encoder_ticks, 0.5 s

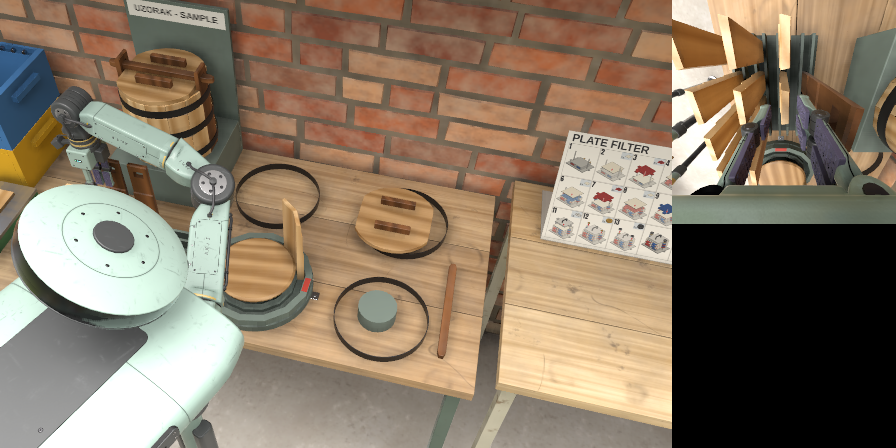R joints -26 108 -78 75 -75 106 -5, 459 519 246, 0 0 -100, 94 35 0, 33. Torso joints 618. Base. Camera -174 -586 1423, 56 36 -75, 57 -82 3
1754,3281,1161,2906,1198,3252,1987,33,618,0,0,2048

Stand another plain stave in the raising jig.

1782,3208,1108,2990,1150,3172,2016,33,618,0,0,2048
